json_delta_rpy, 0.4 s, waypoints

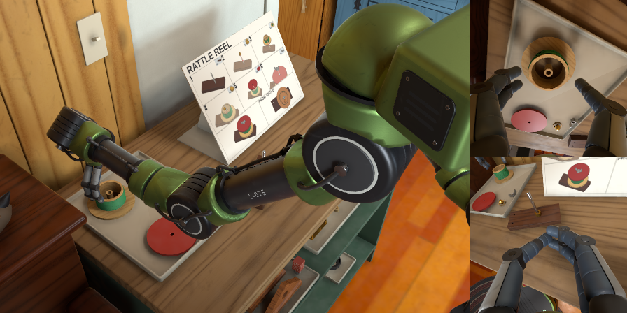R 508 -54 104, 52 64 -57, 70 -70 -13, 0, tips 0 -3 145, 12 5 147, -12 5 146. L 657 465 79, 0 0 -100, 67 -74 0, 84, tips 0 51 145, 12 -50 147, -12 -50 147. Base. Camera -257 569 941, 67 -33 -67, -44 -90 0

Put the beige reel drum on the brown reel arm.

{"right": {"position": {"x": 0.1, "y": 0.2, "z": -0.1}, "thumb": {"thumb_x": 0.0, "thumb_y": 1.0, "thumb_z": -0.6}, "index": {"index_x": 0.0, "index_y": -1.8, "index_z": -0.4}, "middle": {"middle_x": 0.0, "middle_y": -1.9, "middle_z": -0.4}}, "left": {"position": {"x": 1.2, "y": -1.6, "z": -39.6}, "thumb": {"thumb_x": 0.0, "thumb_y": -0.4, "thumb_z": 0.2}, "index": {"index_x": 0.0, "index_y": 0.3, "index_z": 0.1}, "middle": {"middle_x": 0.0, "middle_y": 0.2, "middle_z": 0.1}}, "base": {"forward": 0.1, "left": 0.1, "turn_left": 0.0}}
